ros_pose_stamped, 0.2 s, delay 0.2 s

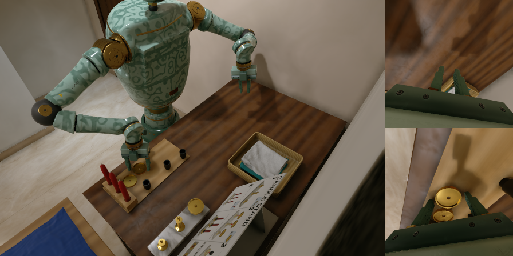R 299 -373 24, 14 -16 -98, 76 65 0, 74. L 438 206 179, 19 1 -98, 87 46 18, 24. Base. Camera 897 -651 897, -48 50 -72, 74 67 -2
right_pose: {position: {x: 0.2988, y: -0.3730, z: 0.0236}, orientation: {x: 0.416, y: 0.903, z: -0.045, w: 0.101}}
right_gripper: {position: 0.0743}
left_pose: {position: {x: 0.4377, y: 0.2056, z: 0.1793}, orientation: {x: 0.517, y: 0.850, z: 0.054, w: 0.082}}
left_gripper: {position: 0.0243}
base: {forward: 0.0000, left: 0.0000, turn_left: 0.000}

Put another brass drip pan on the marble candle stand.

right_pose: {position: {x: 0.2995, y: -0.3728, z: 0.0226}, orientation: {x: 0.416, y: 0.903, z: -0.045, w: 0.101}}
right_gripper: {position: 0.0683}
